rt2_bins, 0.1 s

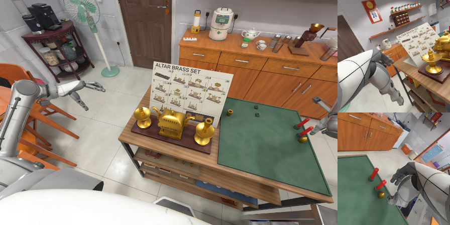R 647 -545 117, 0 0 -100, 50 -87 0, 42, tips 14 22 134, 26 80 135, 7 80 135, -11 43 71. L 466 523 178, 25 -38 -89, -88 30 -38, 104, tips 9 10 133, 25 -112 135, 6 -113 135, -11 -113 131. Base. Camera 127 23 652, 60 19 -78, 30 -95 0

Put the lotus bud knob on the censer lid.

0 128 128 124 128 128 128 152 128 128 128 128 128 128 128 128 128 128 128 128 128 128 128 128 128 128 0 128 128 128 128 128 128 128 128 128 128 128 128 128 128 128
